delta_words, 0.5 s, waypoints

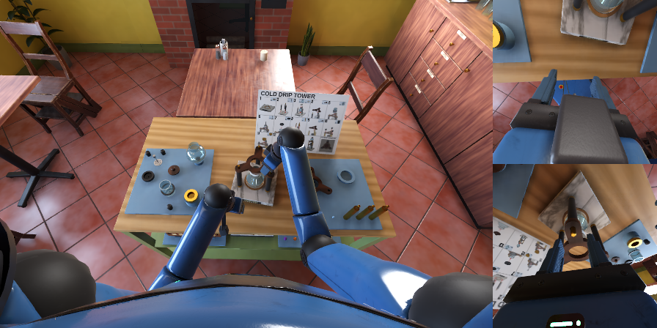R 86 703 442, -20 96 18, -65 0 -76, 45. L -53 766 300, 11 97 23, 98 -6 -21, 67. Base. Head 3 57. Camera 917, 0 84 54, 100 0 0

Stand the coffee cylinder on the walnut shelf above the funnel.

R right 53 up 63 away 13 tipaway 9 tipleft 1 L right 0 B500500500 E500500
